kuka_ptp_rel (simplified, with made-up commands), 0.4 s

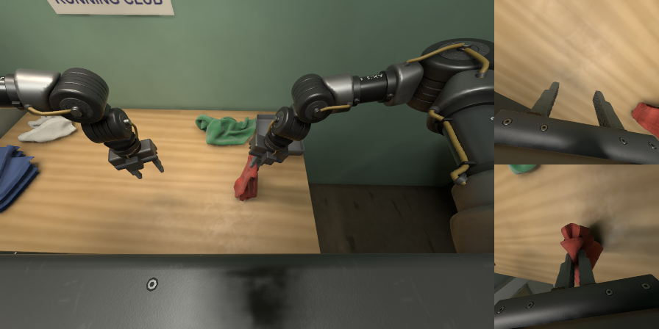R joints 92 21 -106 113 -51 -5 1, 450 -26 1003, 1 40 -92, -3 -92 -40, 9. L joints 104 48 -118 125 -70 -2 5, 420 319 1008, 0 -1 -100, 35 -94 1, 59. Torso joints 834. Base. Head 0 57. Camera 120 0 1517, 54 0 -84, 0 -100 0

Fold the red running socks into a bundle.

R: PTP_REL {A1 -3.45, A2 5.71, A3 -0.68, A4 0.90, A5 3.70, A6 -1.17, A7 -6.39}
R: GRIP(7.2)
